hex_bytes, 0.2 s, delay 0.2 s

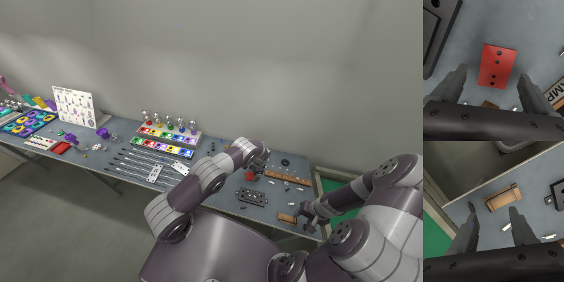R 425 739 157, -1 100 0, -84 -1 55, 50. L 266 824 432, 0 100 -1, -11 1 99, 84. Base. Camera 869, 0 76 65, 100 0 0

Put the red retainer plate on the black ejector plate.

80080080080080080076C80881C87F80280480E364800800800
